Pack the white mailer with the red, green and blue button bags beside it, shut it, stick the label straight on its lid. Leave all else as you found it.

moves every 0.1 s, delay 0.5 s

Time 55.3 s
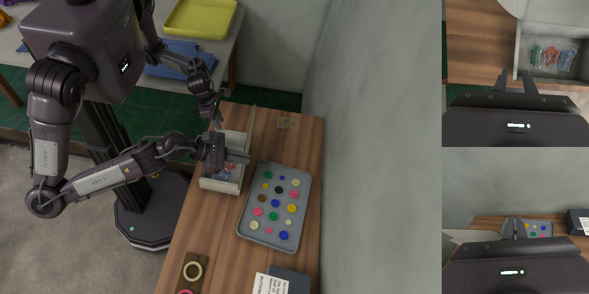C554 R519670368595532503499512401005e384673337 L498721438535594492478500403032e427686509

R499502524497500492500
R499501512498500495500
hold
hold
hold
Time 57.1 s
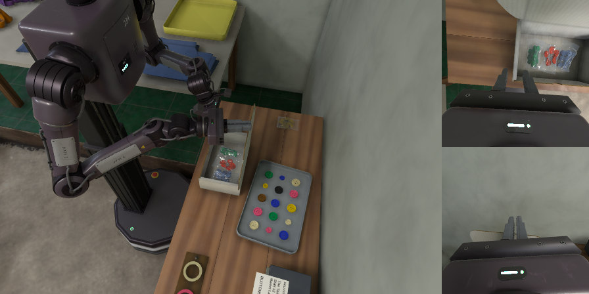C554 R521667392600500502502500400005e386683355 L498721438535594492478500402032e427686509

R504508498 L501515501500500500500e518494508
R501504499 L500508500e508497502
Le501499500
hold
L498500500500501500478
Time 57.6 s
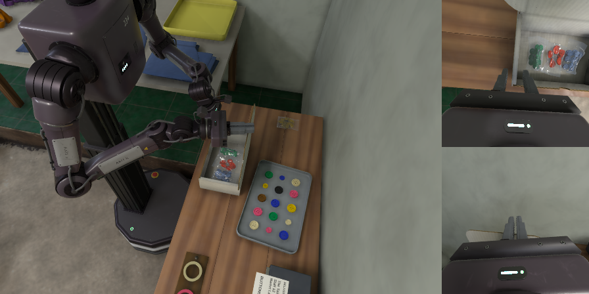C554 R525670391600500502502500400005e389683355 L499731437535593492478500402032e438682518

hold
L500499500500500500500
L499499500
R499500500
R498503500 L499499500500500500497
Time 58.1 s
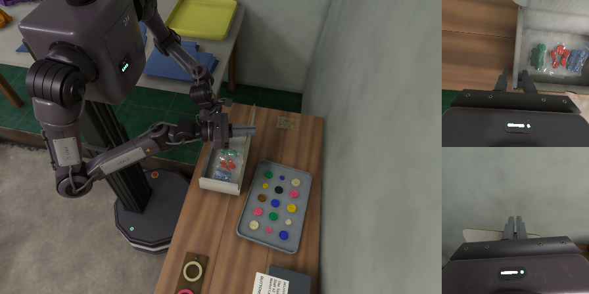C554 R525671390600500502502500400005e389683355 L499733437535593492478500403016e440681519

R497506500
R495505501
R492502502
R489501503
R487501503
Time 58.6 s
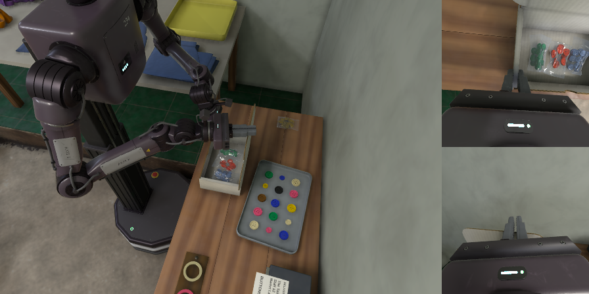C554 R525672390600500502502500400005e389683355 L499733437535593492478500403010e440681519

R483503504e490497496
R481504504
R484506504
R488508503
R492511502
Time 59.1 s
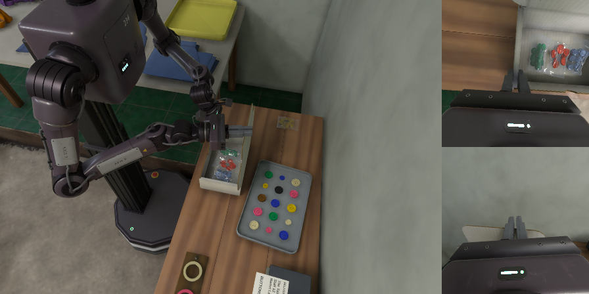C554 R521673391600500502502500400005e385683355 L499733437535593492478500403010e440681518

R496514501
R502519500
R506526499500500504500
R510531498500500506500
R512523497500500506500
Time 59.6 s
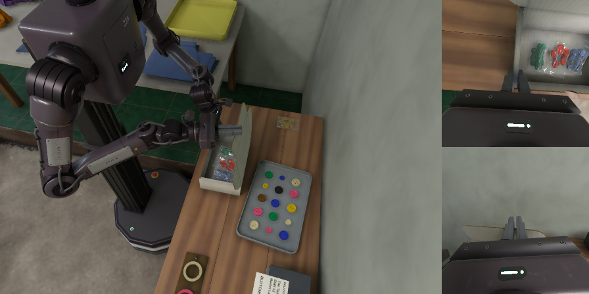C554 R514674393600498502502500400005e380681354 L499733437535593492478500403010e440681518

R511521495500500508500
R509521493499500510500
R509520493499501510500
R509517494500501510500
R507516496500500508500 L499500501
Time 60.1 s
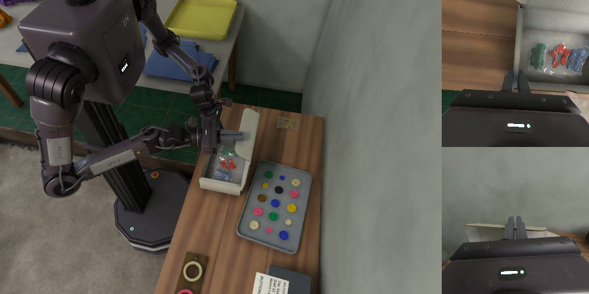C554 R518683392600503502502500400005e382682355 L499733437535594492478500403010e439682518

R504517498499500505500
R502514500
R501509501
R501505501
R499501500
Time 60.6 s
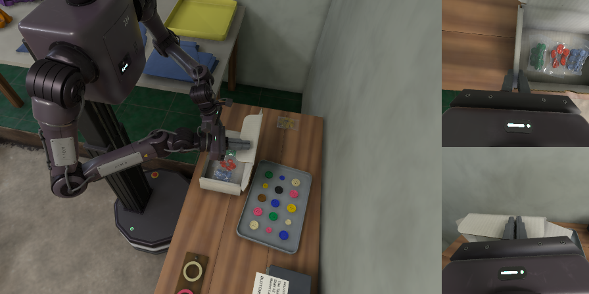C554 R523692390598518502502500400005e386683355 L499733437535593492478500403010e439681518

R491490502501500499500
R484477504501500495500
R483469507500500490500
R487467508500500486500
R493477505500500489500
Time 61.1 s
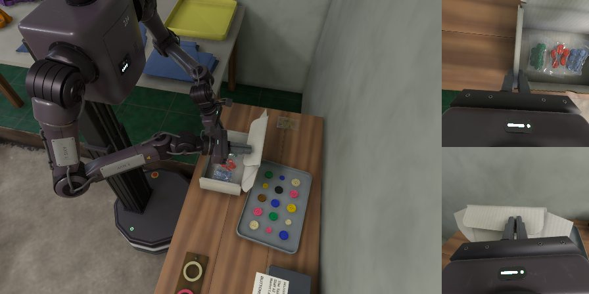C554 R523696389598520502502500400005e387683355 L499733437535593492478500403010e439681518

hold
hold
hold
hold
hold
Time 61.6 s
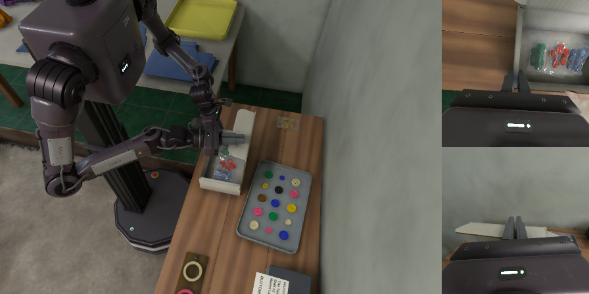C554 R517683392600504502502500400005e381682355 L499733437535593492478500403010e440681519

L498500499
hold
hold
hold
hold
R494486499 L499499500500500500520
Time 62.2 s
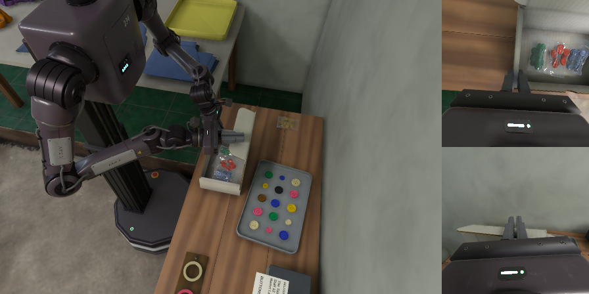C554 R517682392600503502502500400005e381682355 L499733437535593492478500403010e440681519

R487474497 L499498500
R474481488500499501500 L498490500
R465496478500498502509e472472466 L498480500500501500522
R471508473499494504500 L502472502498502498500
R485517472497490508519 L510468506497505496500
R495523472497487511500 L521472512495508494500
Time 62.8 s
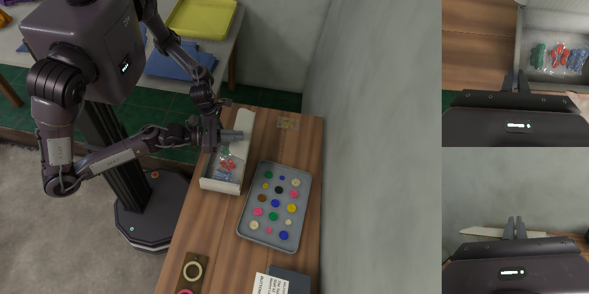C554 R515677392600503502502500400005e379681354 L499733437535593492478500403010e440681518

R498524473497487512521 L529478515493511491505e500496510
R498524474496486512500 L529482515493512490500e511490527
R497524475496486511509 L525483515492512490505e510485533
R495523474497486512500 L519484513492512490500
R493523474497487512507 L516485511492512490504
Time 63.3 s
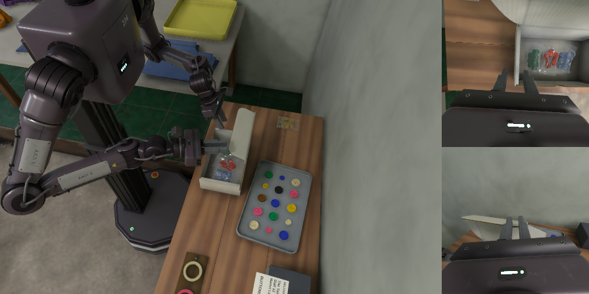C554 R503682378598515516516498401024e371661329 L504719440539591484470497405032e428685512

R494520475497488510500 L513486509492512490500
R496516480497490508500 L511487507493512489503
R498508489498495505500 L508487506493512489500
R498502497 L505488506492512489500
L503489505492511489500
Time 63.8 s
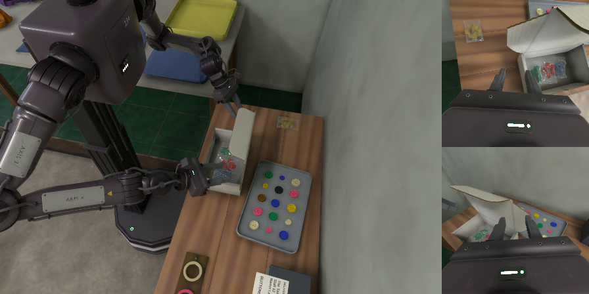C554 R501696363584538538542499409050e378638312 L517710446548579462448491415046e432677528

R498499502 L501490503493511488500
L500492502494511488500
L499494501494509489500
L499496500495507492500
L499497500496505495500
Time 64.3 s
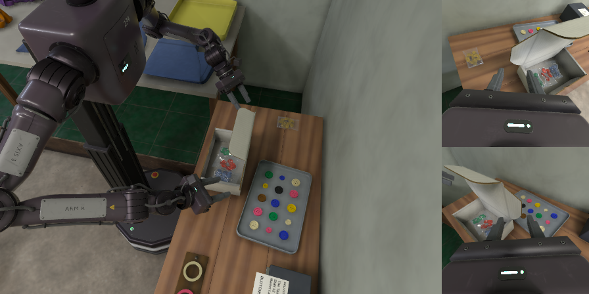C554 R500700357577545545550500413050e381634310 L522703449551562440428493431049e426671537

hold
hold
hold
R505501500499497502500 L504501498501503501500
R511503499498494504500 L511503495503507502500
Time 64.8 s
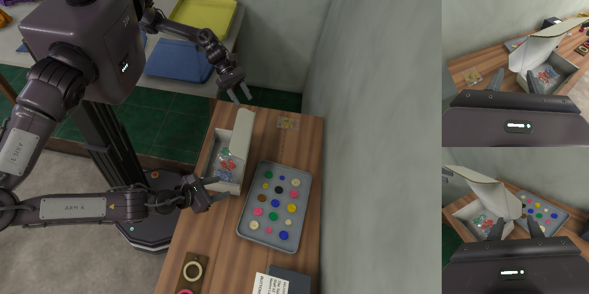C554 R500700357577545545550500413050e381634310 L522700449550546427418500443049e422668539

R519504497497491506500 L519505493506510504500
R524506498496489508500 L523506492507511506500
R522505503496490507500 L520505490506510505500
R516503508497492506500 L512504487505508504500
R510501514498495504500 L503502483503505502500
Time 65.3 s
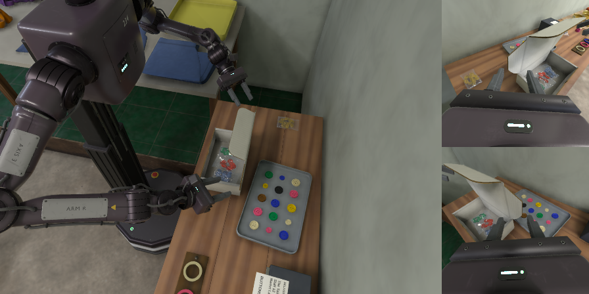C554 R503701357574548547554500416050e383638310 L524701448546548425415500448049e428669539

R506499520 L497500480502502501500
R504500521 L494500479
R504500519500500500460 L495500481500500500460
R501500513500500500460 L496501489500500500460
R498500506500500500460 L496500497500500500460
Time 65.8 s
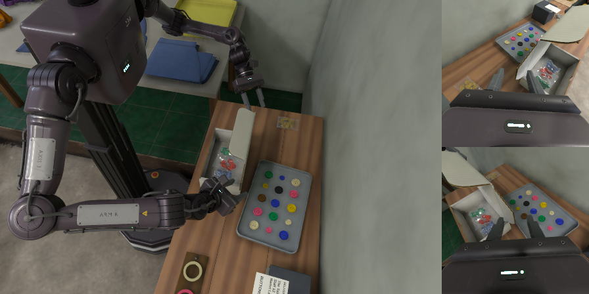C554 R514704359559558555566503425050e398649313 L534704441529558424407497462049e450669534

R495499502 L495499501500500500460
R493499501 L494499502499500500467
R493499502500500500462 L493499501
R495499502 L494499501500500499500
R495499502 L495499501
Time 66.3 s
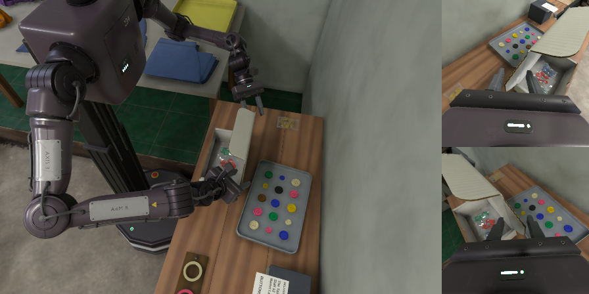C554 R516705367559559555567503425050e401653315 L531705433528559425407497463033e452671530

R495499502 L495499501
R495499500 L495499502
R494499501 L495499502500499500500
R495499502500503500500 L496499502500497500500
R497499502500506500500 L497499501500493500500
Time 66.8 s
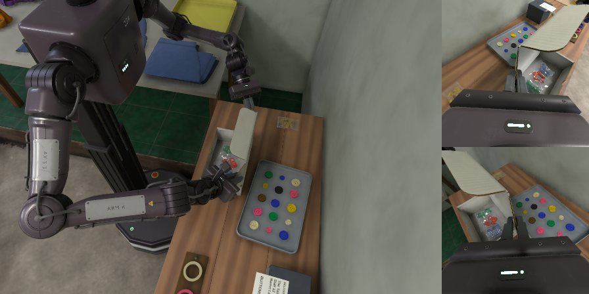C554 R513704368559559555567503426003e399652315 L528705433528559424407497463003e449671531

R498499502500511500500 L497499500500489500500
R498499502500514500500 L496499499500486500500
R497499503500516500500 L496499499500484499500
R497499504500517500500 L496499499500484499500
R497499504500517500500 L497499498500483499500
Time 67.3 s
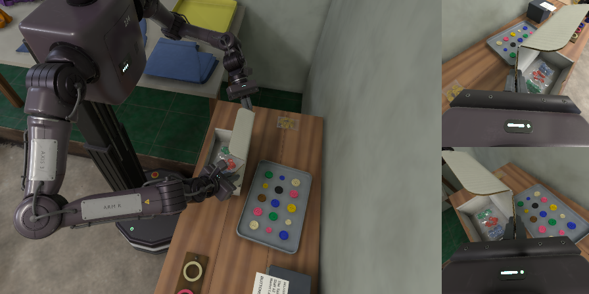C554 R511704369561559553564503423003e396651314 L527704433532559426409497459003e446671532

R498499504500516500500 L497499498500483500500
R498500504500516500500 L497500498500483500500
R499499504499517500500 L497499498500483499500
R499499504499517500500 L497499498500483499500
R498500504500516500500 L498499498500484500500
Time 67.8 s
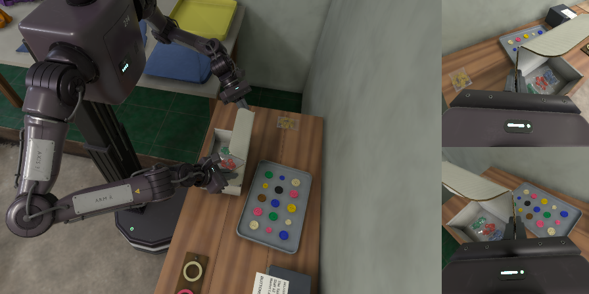C554 R510704371574559531538502407003e390653316 L525704432552560439425498434003e435676530

R499500504500516500500 L499499498500484500500
R500499504500515499500 L499499498500484499500
R499499503500511499500 L499499499500488499500
R499499502500508500500 L499500500499492500500
L499499501499495500500
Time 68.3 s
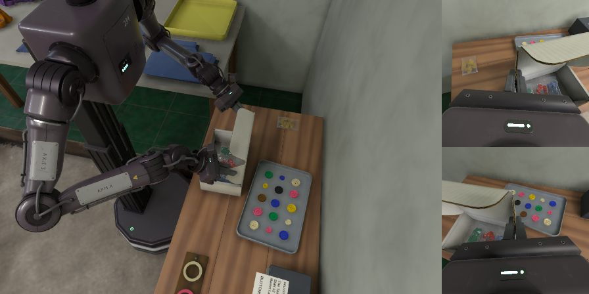C554 R510704373580560506507501400003e388663324 L523704430569560459449499414003e429680523

R498499501 L499499502
hold
hold
hold
hold
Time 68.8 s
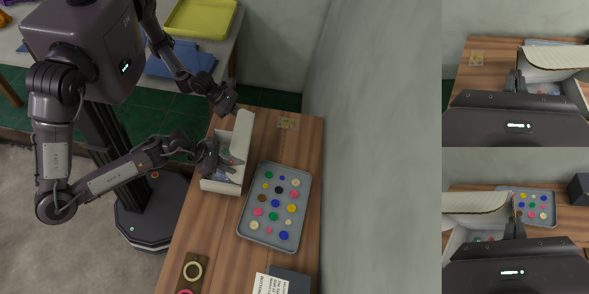C554 R510704374579560491488500401003e391670330 L523704429575560473466500406003e434683516

R500499502500504498506 L499499501500496499506
R499500503500508497500 L498500500499493498500
R497500503500512495500e513518522 L496501499499490496500
R495501504499514492500e511524533 L494501499498487495500
R490503505499511489500 L492501500498487494500
R487504504498506485506 L490502501498489492506e488506480
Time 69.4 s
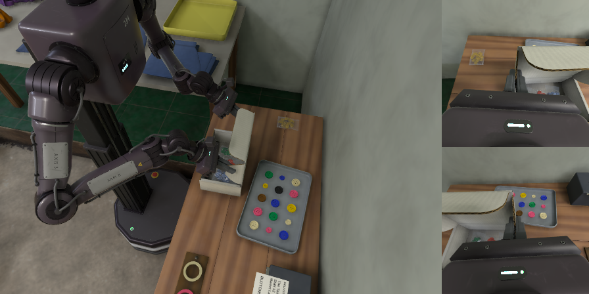C554 R509704374580560491488500401003e391670331 L523704429576560473467500406003e435683515

R485507503497503482500 L488503502497494488500e480502494
R484509502496502482500 L487505503497497486500
R485510502496501482500 L487507504496499485500
R487511502497501483500 L488508505496500484500
R489512502497501484500 L489508504497500484500
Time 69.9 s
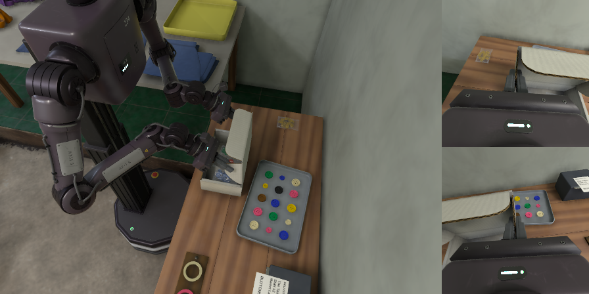C554 R507705376584548474469502405003e394678342 L521705429585551489487499401003e433687504

R489513501498500486500 L490508503497499485500e489501497
R488517501499500489500e489506517 L490509503497499487500e483502493
R488521502501499494500e484506520 L490510502497500489500e481501491
R489525501502499499500e485503517 L489514503498500493500e482500492
R491524501503499501500 L490517503497501497500e487500494
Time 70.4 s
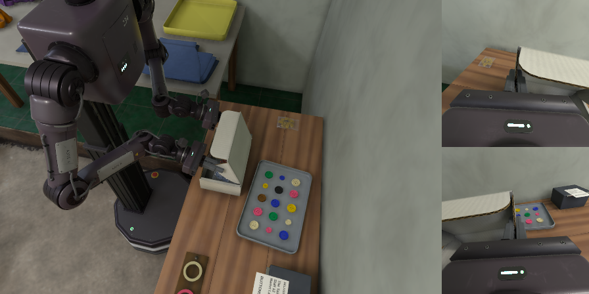C554 R500710378594515470469505405003e389680346 L514709430597523489489495401003e427686508

R494517500 L492519503498501499500
R498509499 L494517502498501501500
R499505499502500502506 L496511500
L498507500500500503506
hold
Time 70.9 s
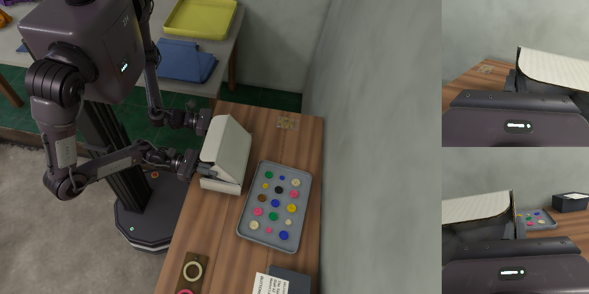C554 R495718379596498472472508404004e384682354 L508715431599501487487493401003e418686504

hold
hold
hold
hold
L499500500500500500500
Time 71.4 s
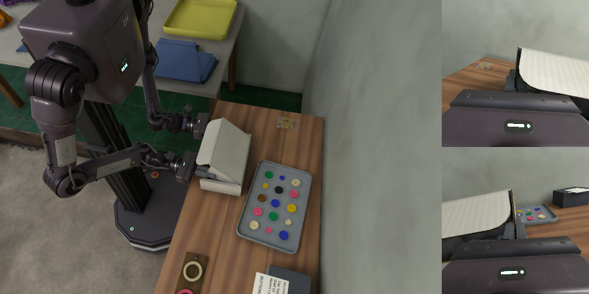C554 R494721380596499472473509404003e383682355 L506720432599498486486490401003e417686503

hold
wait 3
L499499501500500500500
hold
hold
hold
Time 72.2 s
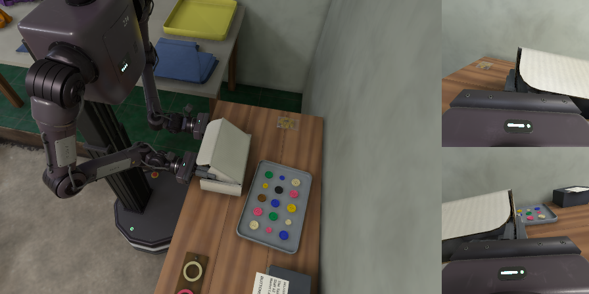C554 R494721379596500472473509404003e383682354 L506720431599498486485491401003e417686503

R499500500501501500490 L499500501499500500515
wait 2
R499499500500500500500
L498499500
L490500502500499501500
L480502504500499502500
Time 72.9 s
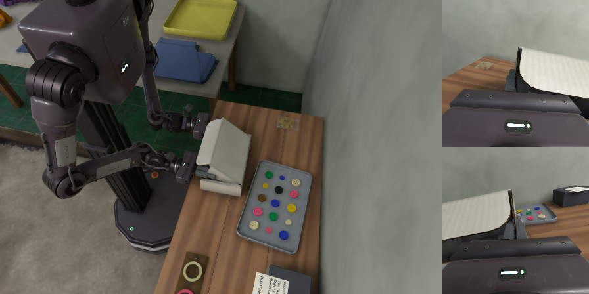C554 R494721379596500472472510404003e383682355 L506720431599499485485491402003e417686504

L474500507
L473498509501502501500e479492513
L482496513503506503500e487488529
L494495517505511506500e503485545
L501495519507514508500e515480554
